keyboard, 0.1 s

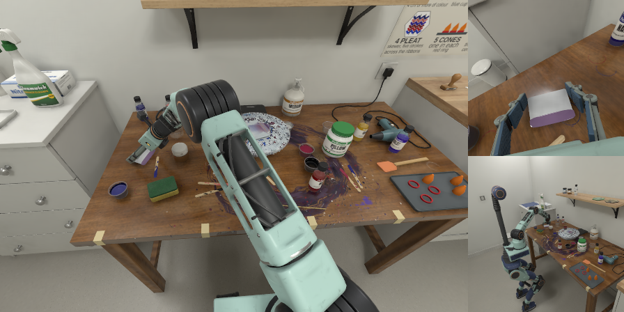R -393 585 616, -69 69 19, 25 -1 97, 90. Base. Head -4 45. Camera 615, 0 71 71, 100 0 0

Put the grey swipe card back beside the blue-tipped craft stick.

> f1 x1
